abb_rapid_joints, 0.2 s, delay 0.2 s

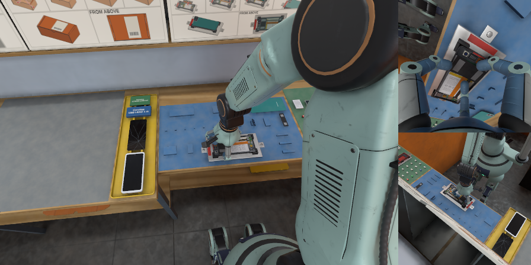R joints -11 22 125 -4 24 15, 363 76 849, 0 0 -100, 100 -1 0, 49, tips 0 -33 133, 27 16 132, -27 16 133. Torso joints 254. Base. Camera 42 203 1488, 53 -6 -85, -10 -99 0
MoveAbsJ [-10.9,22.1,124.8,-3.9,24.3,15.0], vmax, fine, tool0;
g_MoveTo 48.6;
Set_thumb [0.0,-33.4,132.8];
Set_index [27.5,16.3,132.5];
Set_middle [-27.3,15.7,132.6];
Set_torso [254.5];
Set_base [0.0,0.0,0.0];

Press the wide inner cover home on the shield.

MoveAbsJ [-10.0,24.5,117.4,-2.9,29.2,13.0], vmax, fine, tool0;
g_MoveTo 47.0;
Set_thumb [0.0,-32.3,133.3];
Set_index [27.5,15.3,132.5];
Set_middle [-28.0,16.5,132.9];
